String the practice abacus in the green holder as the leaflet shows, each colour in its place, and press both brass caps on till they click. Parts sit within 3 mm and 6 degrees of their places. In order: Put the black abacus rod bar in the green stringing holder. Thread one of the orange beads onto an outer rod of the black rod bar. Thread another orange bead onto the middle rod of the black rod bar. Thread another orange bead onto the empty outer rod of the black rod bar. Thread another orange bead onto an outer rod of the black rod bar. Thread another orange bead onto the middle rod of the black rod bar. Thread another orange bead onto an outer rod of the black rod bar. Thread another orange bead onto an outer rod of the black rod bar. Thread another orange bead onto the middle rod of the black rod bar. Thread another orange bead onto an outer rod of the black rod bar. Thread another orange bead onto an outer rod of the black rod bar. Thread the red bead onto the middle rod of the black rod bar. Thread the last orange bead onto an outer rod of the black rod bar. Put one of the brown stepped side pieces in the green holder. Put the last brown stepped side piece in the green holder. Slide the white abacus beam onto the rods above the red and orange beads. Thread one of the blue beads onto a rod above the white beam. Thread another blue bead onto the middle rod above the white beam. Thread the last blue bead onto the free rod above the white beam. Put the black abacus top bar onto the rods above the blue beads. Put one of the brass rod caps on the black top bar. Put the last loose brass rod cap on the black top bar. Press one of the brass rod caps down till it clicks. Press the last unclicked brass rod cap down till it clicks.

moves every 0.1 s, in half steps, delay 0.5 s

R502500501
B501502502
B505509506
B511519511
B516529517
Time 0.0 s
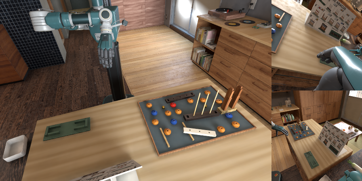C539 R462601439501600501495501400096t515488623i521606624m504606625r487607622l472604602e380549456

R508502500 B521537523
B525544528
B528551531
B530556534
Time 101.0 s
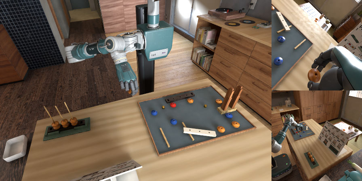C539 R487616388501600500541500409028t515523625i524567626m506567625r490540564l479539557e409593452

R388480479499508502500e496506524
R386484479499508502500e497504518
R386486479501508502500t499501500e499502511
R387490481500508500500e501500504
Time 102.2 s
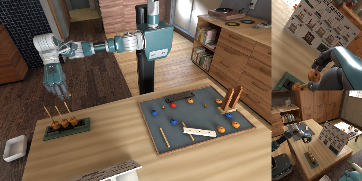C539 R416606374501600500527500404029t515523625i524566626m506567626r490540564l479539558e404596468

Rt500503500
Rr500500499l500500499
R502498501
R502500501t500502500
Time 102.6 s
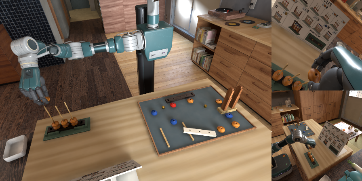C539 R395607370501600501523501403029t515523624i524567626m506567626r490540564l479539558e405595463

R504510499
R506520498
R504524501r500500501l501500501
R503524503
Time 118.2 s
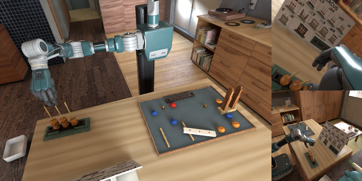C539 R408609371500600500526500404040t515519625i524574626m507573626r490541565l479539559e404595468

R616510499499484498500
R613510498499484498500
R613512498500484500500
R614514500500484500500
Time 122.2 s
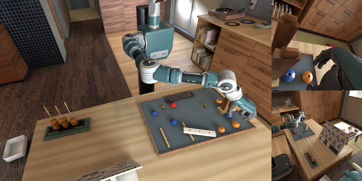C539 R612644366500600500595500470046t515516625i524577626m507578625r490541566l479539559e513598404

R502540499500494500500
R500534500
R501520502
hold
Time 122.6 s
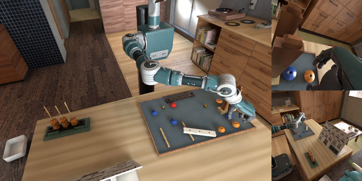C539 R612649365500600500597500475046t515516625i524577626m507578625r490541566l479539559e514601405

hold
hold
hold
Rt500504500i499496500m499497500
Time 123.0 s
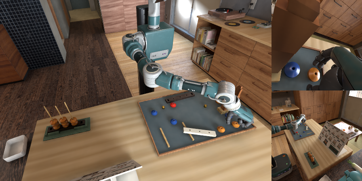C539 R613657365500600500598500479046t515516625i524577626m507578625r490541566l479539559e517606406

Rt500507500i499494500m499495500
Ri500494500m500495500
Rt500506500i500494500m500495500
Rm500495500
Rt500504499m500498500
Rt501512497i499494498m500495498r500500498l500500499
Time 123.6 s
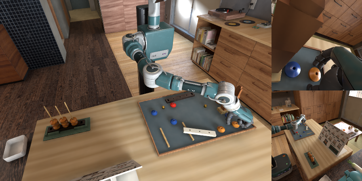C539 R613657365500600500598500478042t515518625i524575626m506576625r490541566l479539559e517607406

Rt500501500i500499500m500498500r500499500l500500501
R499496502
R497482503r500500501
R487466504500502500500
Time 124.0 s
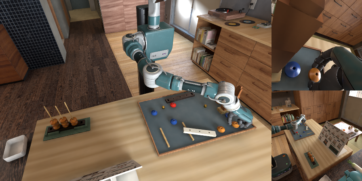C539 R613657365500600500598500478029t515525625i524568626m506570625r490541566l479539559e517607406

R458458505500508500500m500498500
R425456506500514500500e408474475
R400460507500516500500t500501499e386472477
R394460508500518500500e386472484
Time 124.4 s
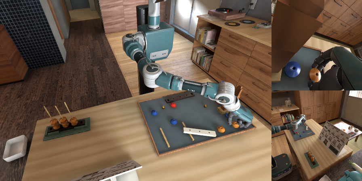C539 R613657365500600500598500478028t515525625i524568626m506569625r490540566l478539560e517606406

R392466509500518500500t500502499e388474493
R391468509502518501500
R391464509502518501500m500498499
R391470509502518501500
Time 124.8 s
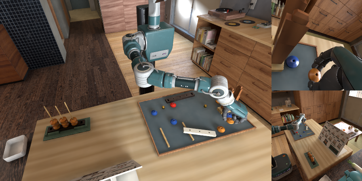C539 R602649365500600500596500472028t515525625i524568626m506568626r490540566l478539560e506602403

R390468507500518500500t500503500
R390468507500518500500e402484529
R390470507501516502500e408486534
R390472507501516502500e411490539
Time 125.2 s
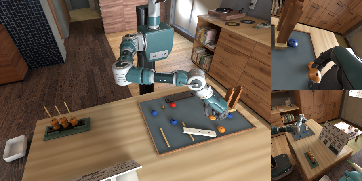C539 R579641366500600500591500459028t515525624i524568626m506568626r490540566l478539560e481597401

R390472507501518502500e413494545
R391472509501518502500e413490553
R391472509502518499500
R390472507502518499500
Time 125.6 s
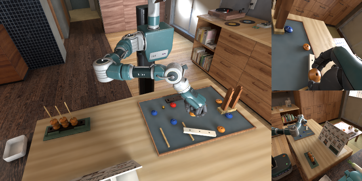C539 R556635367501600500585499448028t515525624i524568626m506568625r490540566l478539560e460594405

R390470507501518502500t499503500m501498499
R390474507501518502500t499503499
R390474507501518502500t499504499
R388474508501518502500m500498499e442500570
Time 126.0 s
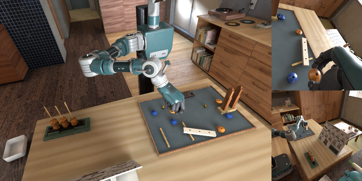C539 R533630369500600500578500437028t515525625i524568626m506568625r490540566l478539560e441592415

R388472508500518500500
R391474509500518500500t500503499m499498499
R391476509501518502500i500500499
R390474507501518502500
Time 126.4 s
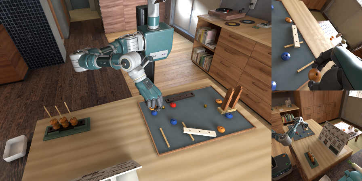C539 R510624369500600500569500427028t515525625i524568626m507568625r490540566l478539560e426592427

R390476507500518500500
R388476508500518500500t501503500m500497499
R388476508501518502500m500498499l501500499
R388476508501518502500t501508499i500497500m500496499r500500498l501500498
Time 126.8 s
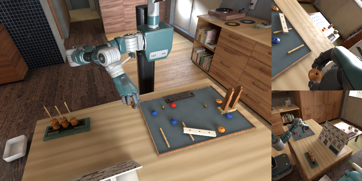C539 R487619371500600500559500419027t514526624i524568626m507569625r490540566l478539560e415593442

R388478508500518500500t501513497i499495499m500495499r500500497l501500497
R388478508500518500500t500511497
R388480508501518502500t500508498r500500497l501500497e491510529
R390480507501518502500t499504499i500498500m500496499r500500497e494510522
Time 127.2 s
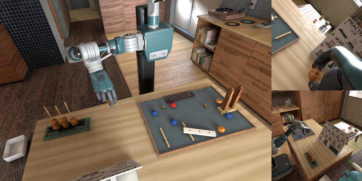C539 R463614372500600500548500412027t515526624i524568625m506568625r490540566l478539560e408595455

R392484509500518500500t499502499i500499500m500497499l500500498e495508518
R401486509498516501500r500501498l500501498e498504517
R423496507499512502500t500503500i500499500e499504513
R450502506501508502500r500501500l500501500e500502508
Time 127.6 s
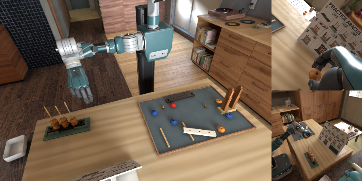C539 R440609373501600500536500407025t515528624i523567625m506569625r490540563l479539557e405596464

R476502503t500505500e499500504
Re501500502
R502498501499502502500t500504499
Rt500503499m500498500
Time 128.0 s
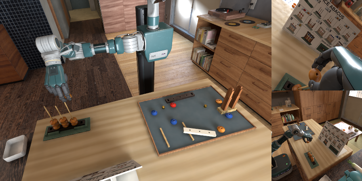C539 R418607374501600500525500403027t514526624i524567625m506569625r490541560l479540554e404598468

R503498503500500500500t500502499r500500501l500499501
Ri500501500r500500502
Rt500502500l500499502
R502500501t500501500m500499500r500500502
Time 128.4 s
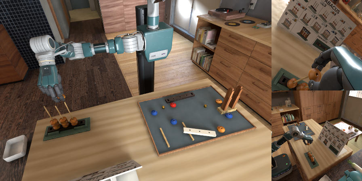C539 R413607374500600500522500403027t515526625i524567625m506569625r490541560l479541555e404598469

R504512501
R507524502i500499500r500499502l501500501
R505526503
R503524503l500500501
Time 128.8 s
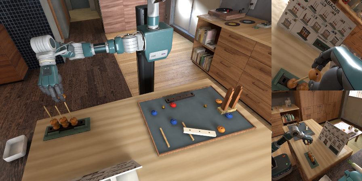C539 R413607374500600500522500402027t515526624i524568625m506569626r490541562l478540556e404598469

R501526502
R502534501
R502546501
R501554502e499510519
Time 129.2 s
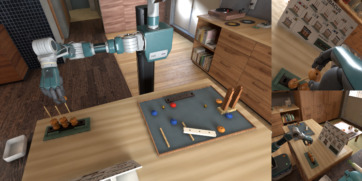C539 R414611374500600500522500402028t514525625i524568625m506569626r491540564l479539557e404598470

R501552502e500512516
R502544501
R502524501
hold
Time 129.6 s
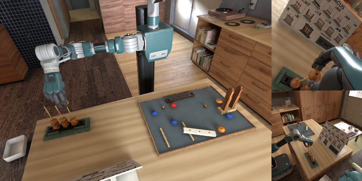C539 R414617374500600500522500403028t514525625i524568625m506569626r491540564l478539558e403598473

hold
hold
hold
Rt500501500
